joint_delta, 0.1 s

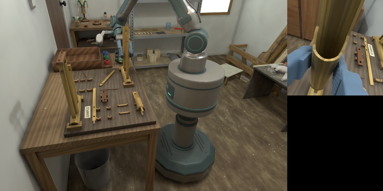R joints 30 31 114 48 82 29, 447 -30 947, -4 86 -50, 100 5 1, 36. Torso joints 101. Base. Camera 515 975 1356, -15 -81 -56, -98 18 2

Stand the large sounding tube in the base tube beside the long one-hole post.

R499501503505496500492 B500500500
